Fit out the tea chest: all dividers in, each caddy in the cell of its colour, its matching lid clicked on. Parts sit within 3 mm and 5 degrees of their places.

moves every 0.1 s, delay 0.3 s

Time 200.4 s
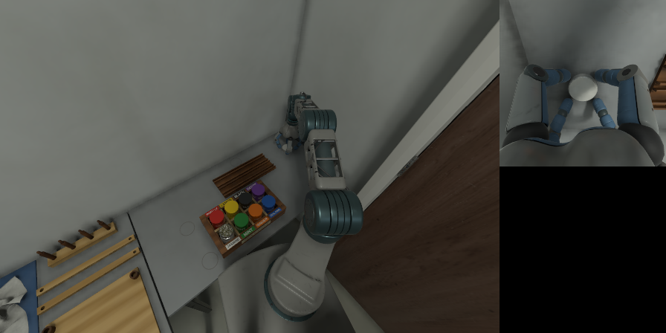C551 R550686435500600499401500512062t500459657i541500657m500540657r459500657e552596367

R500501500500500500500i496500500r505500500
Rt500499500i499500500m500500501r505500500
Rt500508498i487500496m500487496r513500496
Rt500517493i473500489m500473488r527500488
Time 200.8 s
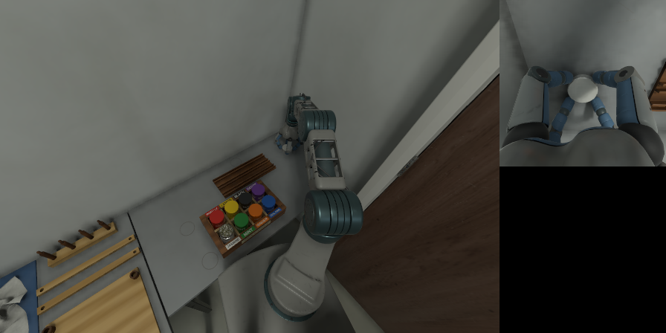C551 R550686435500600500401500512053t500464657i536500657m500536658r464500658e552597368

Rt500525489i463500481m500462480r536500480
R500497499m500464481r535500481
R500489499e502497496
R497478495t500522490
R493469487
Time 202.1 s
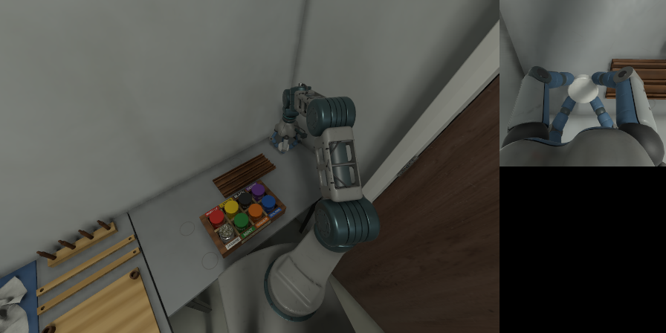C551 R540668417499600502401499512048t500466656i534500657m500533657r468500657e552575350

R472495452500500501500
R472495453501500501500e498486465
R472495453
R472495453500499501500
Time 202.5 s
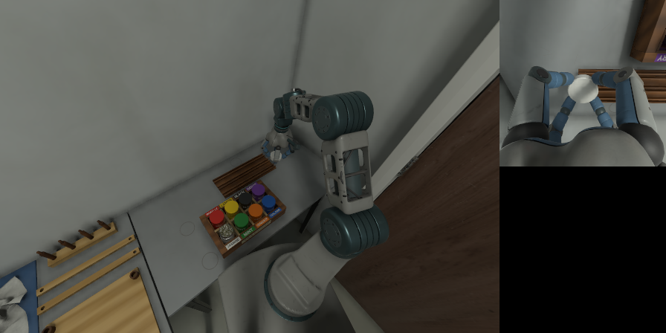C551 R528664397498600504401497512048t500466656i534500657m500533657r468500657e551564335

R471495453500499502500
R472495453t500522491i464500481m501465481
R473494453501500501500m501465481
R472495453501500501500m501465481
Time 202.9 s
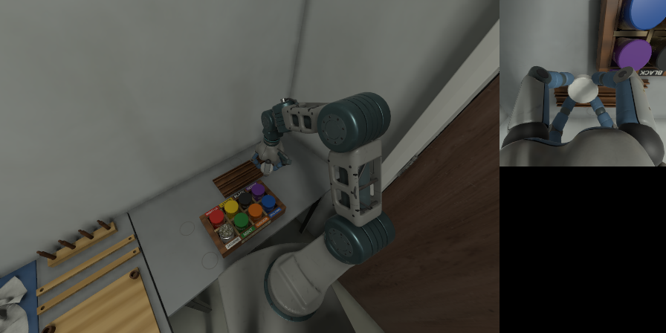C551 R517662377497600506401496512048t500466656i535500657m500533657r468500657e550558321

R471495453m501465481
R472495453500500501500m502465481
R472495453501500501500m502465481r533500482
R472495453m502465481
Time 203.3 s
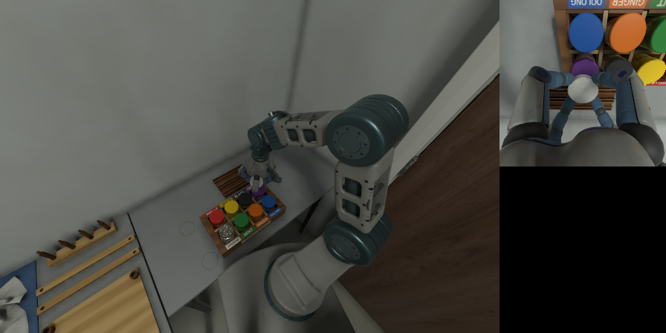C551 R506660357495600508401494512048t500466656i534500657m500533657r468500657e550553309

R472495453500500501500m502465481
R471495453500500501500m502465481
R473496455501500501500m502465481e493496502
R476498460m502465481e490496508
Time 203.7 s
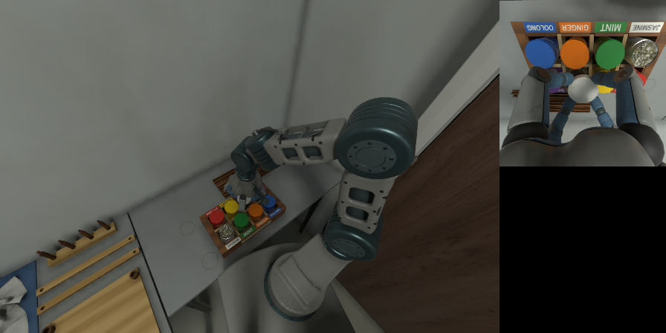C551 R495657337494599510401493512048t500466656i534500657m500533657r468500657e550551302

R481502469500499501500m502465481e488498510
R487506478m502465481e487500506
R493507488m502465481e490500503
R498507496i464499481m502465481
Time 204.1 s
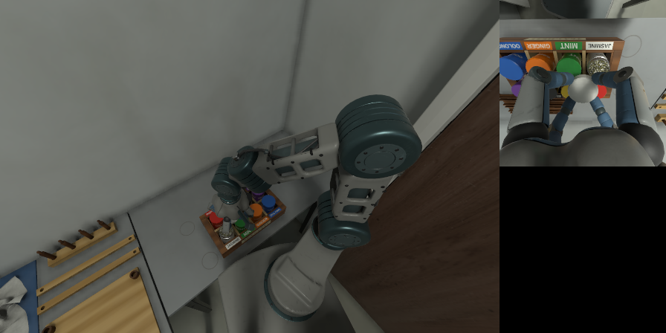C551 R484656318492599511401491512048t500466656i534500657m500533657r468500657e547550302

R500504500i464499481m502465481
R500502500i464499481m502465481
Rm502465481
Rm503465481
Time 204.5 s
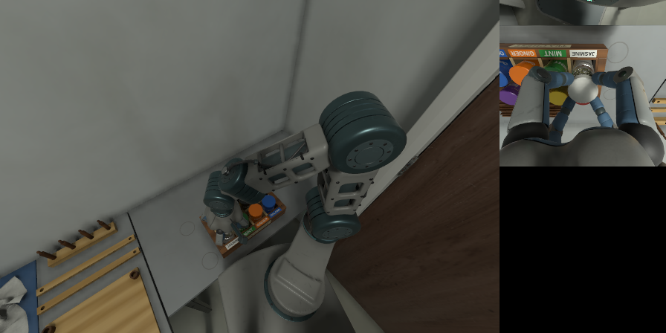C551 R481658312492599511401491511048t500466656i534500657m500533657r468500657e543550304

Rm503465481
R501501500m503465481
R502510498500500501500m503465481
R504519495i464499480m503465481r533499482
R503518496i464499480m503465481r533499482
R501511499i464499480m503465481r533499482
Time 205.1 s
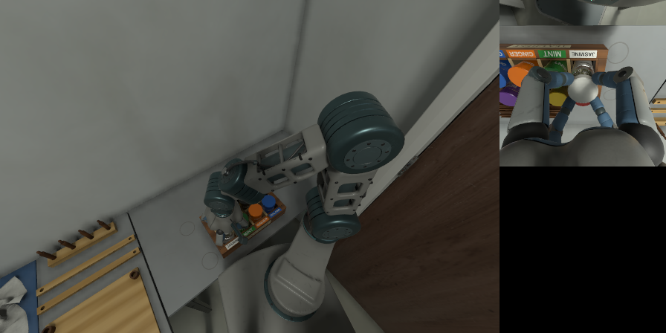C551 R481659312492599511401491511048t500466656i534500657m500533657r468500657e542550304

R498505502i464499481m503465481r534499483
R497503504499500500500i464499481m503465481r534499483
R497502504495500497500i464499481m503465481r533499483
R498503503492500494500m503465481r533499482
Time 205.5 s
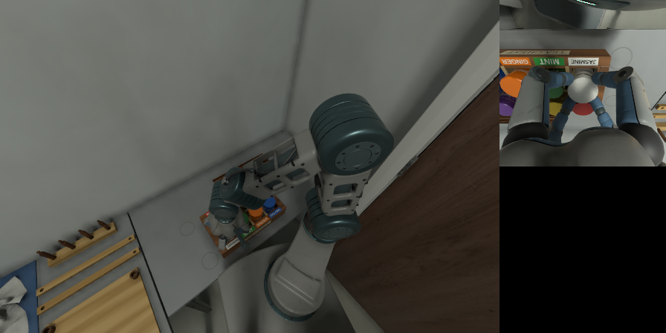C551 R482666311491599511401490511048t500466656i534500657m500533657r468500657e539550303

R498504502492500494500i464499480m503465481r533499482
R499506501494500496500i464499480m503465481r533499482
R500507500497500498500i464499480m503465481r533499482
R501508500i464499480m503465481r533499482
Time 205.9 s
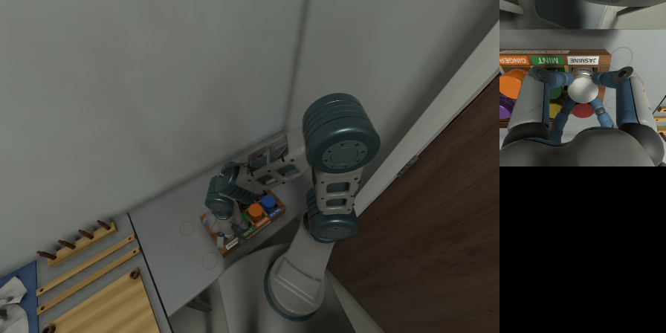C551 R481667312495600505401495512048t500466656i534500657m500533657r468500657e535551305

R500508500i464499481m503465481r533499483
R501510500t500521491i464499481m503465481r533499483
R501511500t500522491i465500483r534500482
R501511500
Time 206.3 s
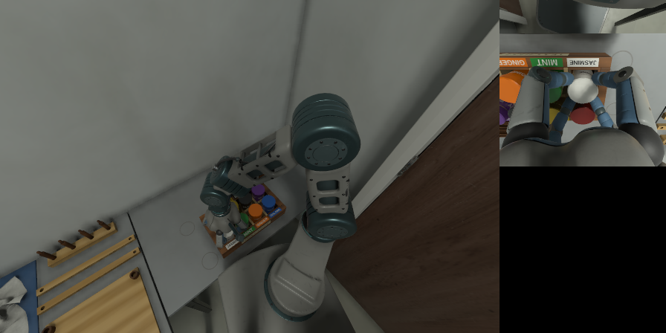C551 R481669312499600500401499512047t500466656i534500656m500533657r468500656e531552307

R501506500
R501500500
R501494500
R501488499
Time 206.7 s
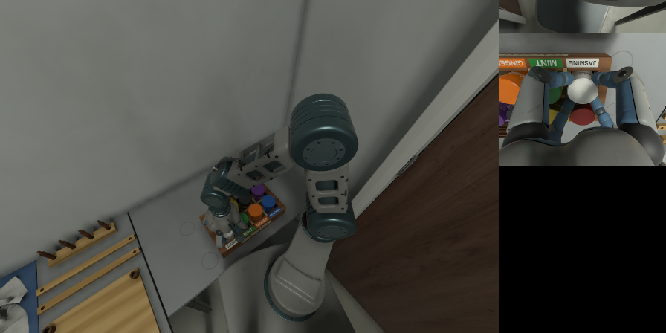C551 R480670312499600500401499512047t500466656i534500656m500532656r468500656e530553307

R500487499
R499491500
R500496500
R500498500
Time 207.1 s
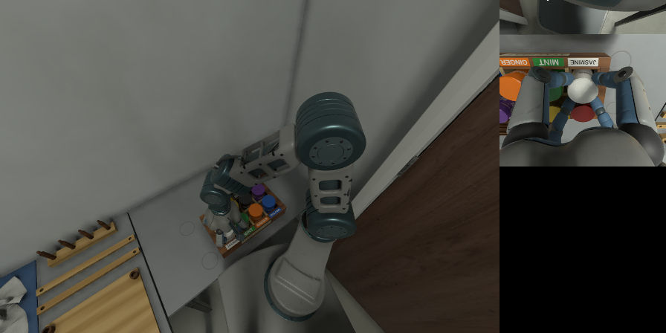C551 R481666312499600500401499512047t500466656i534500657m500532656r468500656e533552307

hold
hold
R500506500
R500512500
R500512500
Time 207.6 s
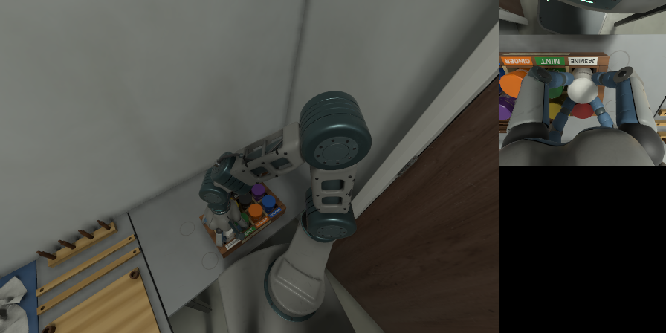C551 R481665312499600500401500512047t500466656i534500657m500532656r468500656e535551307

R500509500t500517494i473500488m500473488r527500488
Rt500506498i490500497m500491497r509500497
Rt500499500i501500500m500501500r499500500
Rt500497500i503500500m500503500r497500500
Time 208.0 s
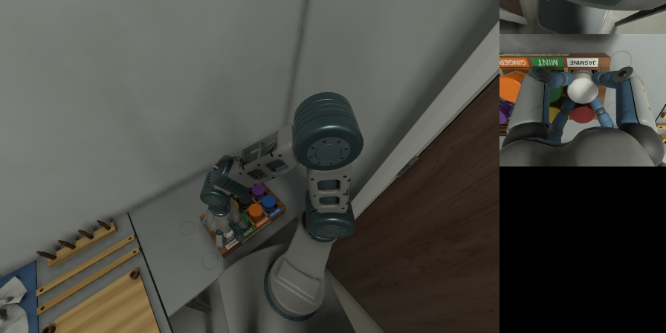C551 R481669311500600500401500512047t500466656i534500657m500532656r468500656e532552307

Rt500496500i504500500m500504500r496500500
hold
R500500500
Ri502500500m500503500r497500500
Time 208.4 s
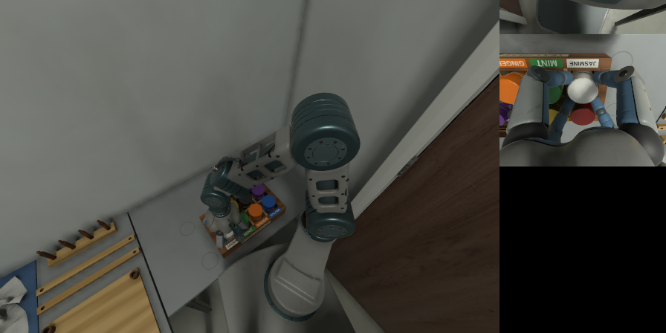C551 R481669312499600500401499512053t500463656i537500657m500535657r465500657e531552307

R500495500t500499500i502500500m500504500r497500500
R500487500t500498501r497500500
R500474502t500497501i502500500m500503500r497500500
R500461505
R499455513500500499500t500495500i505500500m500505500r495500500
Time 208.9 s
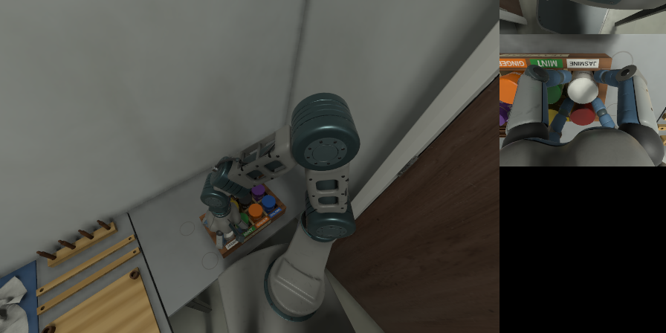C551 R481669311499600500401500512059t500461656i540500657m500539657r461500657e532552307

R498455525t500496500
R497458536t500492500i508500500m500508500r492500500
R497462542
R497468541t500493500i508500500m500507500r492500500
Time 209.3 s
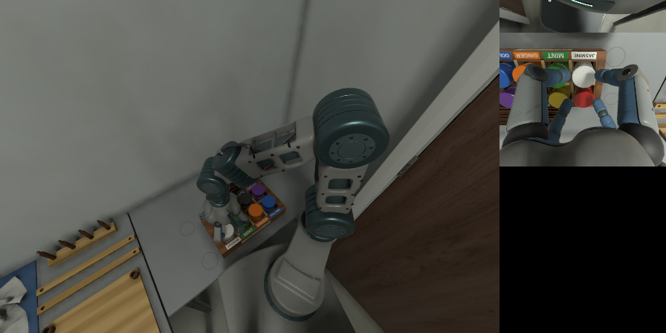C551 R481655314499600500401499512066t500457657i542500657m500542657r458500657e541550307

R498474536
R498480529t500496500i505500500m500505500r495500500
R499486520
R499492512
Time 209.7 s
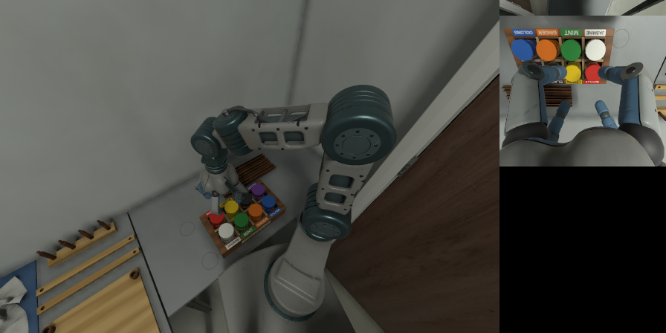C551 R479639329500600499401500512081t500449657i550500657m500550657r450500657e544549308

hold
hold
hold
hold
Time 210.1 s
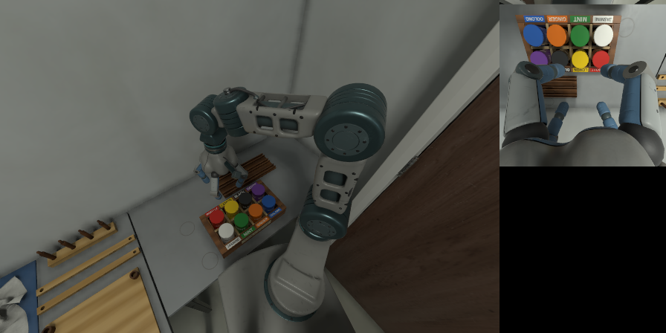C551 R479632339500600499401500512089t500446657i554500657m500554657r446500657e542549310

hold
hold
hold
hold
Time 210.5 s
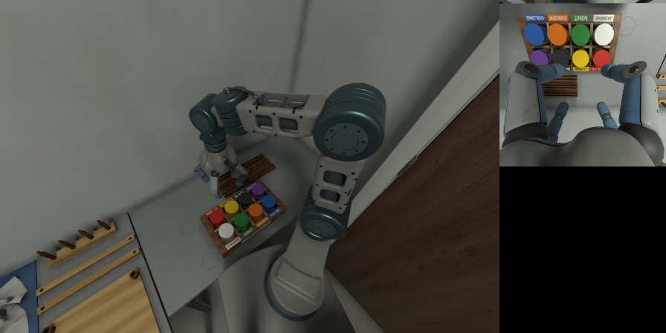C551 R478632339500600500401500512089t500446657i554500657m500554657r446500657e542549310

hold
hold
hold
hold
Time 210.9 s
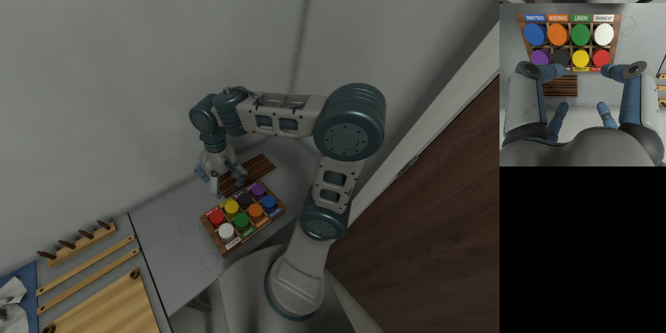C551 R478632339500600500401500512089t500446657i554500657m500554657r446500657e542549310

hold
hold
hold
hold
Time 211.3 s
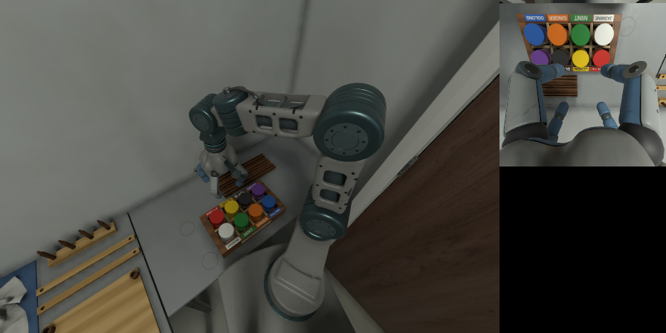C551 R478632339500600500401500512089t500446657i554500657m500554657r446500657e542549310

done
